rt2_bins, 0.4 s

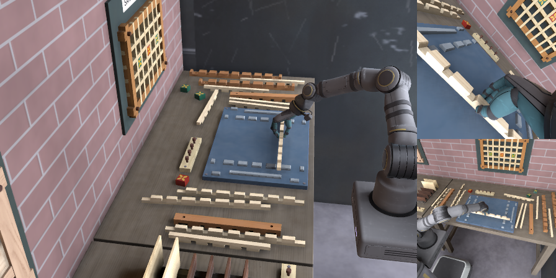R 431 -357 42, 0 0 -100, 100 -3 0, 12, tips 13 26 105, 18 49 106, 3 51 105. Base. Camera 409 1294 1072, 16 -83 -54, -99 -17 -2

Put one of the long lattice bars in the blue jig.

0 128 128 127 128 128 128 255 128 128 128 128 128 128 128 128 128 128 128 128
